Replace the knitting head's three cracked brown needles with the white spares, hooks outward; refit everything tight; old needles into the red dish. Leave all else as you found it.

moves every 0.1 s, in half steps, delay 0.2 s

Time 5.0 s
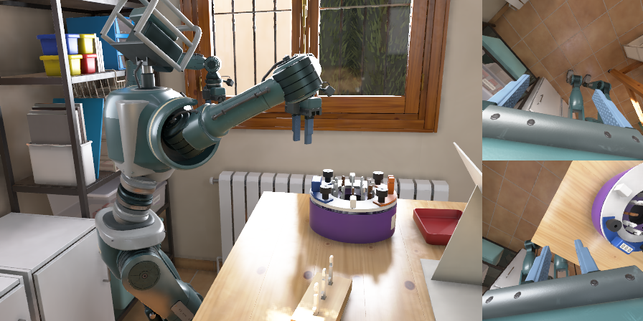C516 R543573547500600500552500415042e530522472 L472577662499600499549500413110e397514665

R521510458498602501500e486504471
R522512460499602498500e486506471
R522514460499600498500e487508473
R522514460498600501500e493522471
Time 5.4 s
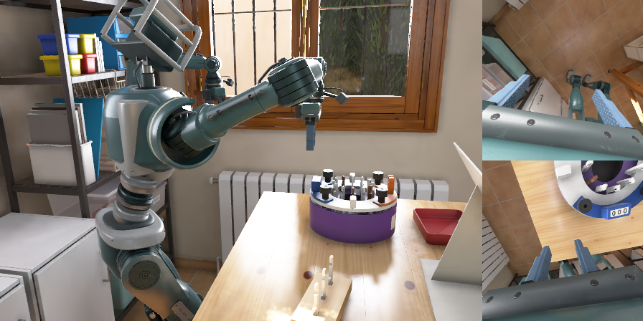C516 R548576537500600500468500405042e527522465 L472577662499600499549500413110e397514665

R522516460498600501500e495526473
R520518461497600499500
R519520462499598498500
R518524465499590498500e494528475
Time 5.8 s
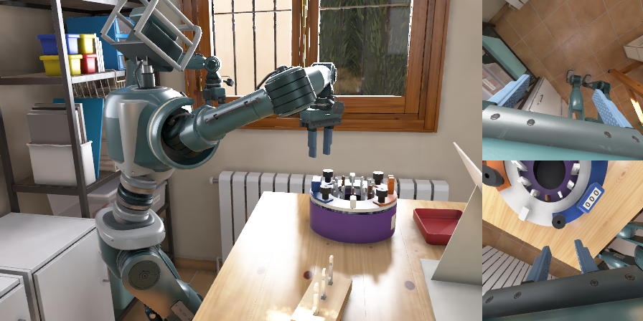C516 R553579528499600500411500454042e525527459 L472577662499600499549500413110e397514665

R514526474497560499500e498526482
R509524485498528501500
R503514493
R501504497
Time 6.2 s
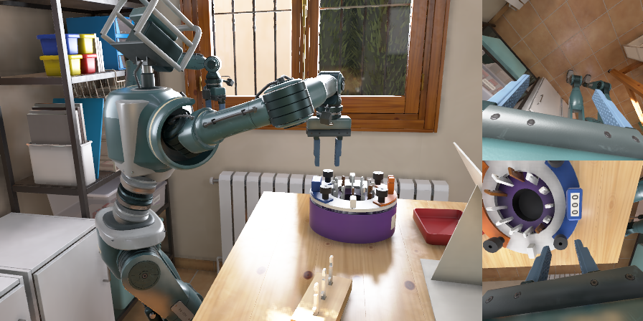C516 R557584521500600500400500507042e523532454 L472577662499600499549500413110e397514665

hold
hold
R501504502500506500493
R502508503499512498500
R501522502
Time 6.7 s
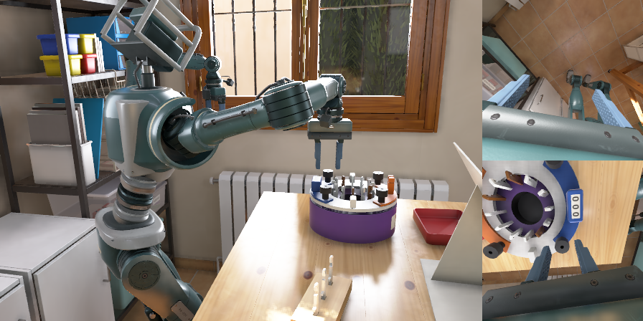C516 R557585521499600500400499509042e523533453 L472577662499600499549500413110e397514665

R500532500500502500500
R500528500
R500518500
R500508500
